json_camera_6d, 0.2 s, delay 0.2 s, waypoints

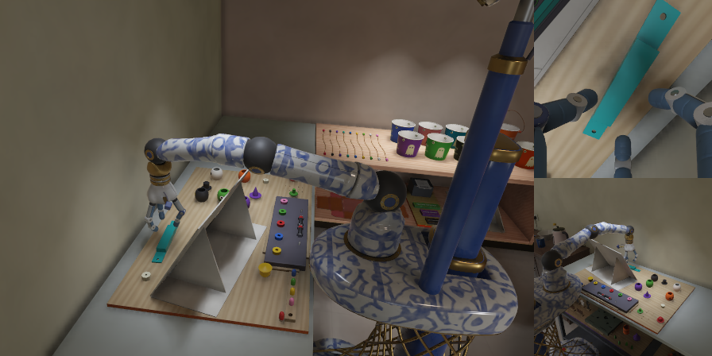R -330 141 1192, -5 88 48, -100 -8 3, 57, tips 0 -36 147, 32 18 147, -31 18 146. Base. Camera 787, 6 -88 -47
{"arm": {"position": [-0.330, 0.141, 1.192], "rotation": [-0.067, 0.472, -0.879, -0.996, -0.079, 0.033], "gripper": 0.057, "thumb": [0.000, -0.036, 0.147], "index": [0.032, 0.018, 0.147], "middle": [-0.031, 0.018, 0.146]}, "base": [0.000, 0.000, 0.000]}

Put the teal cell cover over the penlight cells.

{"arm": {"position": [-0.335, 0.154, 1.193], "rotation": [-0.059, 0.463, -0.885, -0.997, -0.079, 0.025], "gripper": 0.057, "thumb": [0.000, -0.036, 0.147], "index": [0.032, 0.018, 0.147], "middle": [-0.032, 0.018, 0.146]}, "base": [0.000, 0.000, 0.000]}
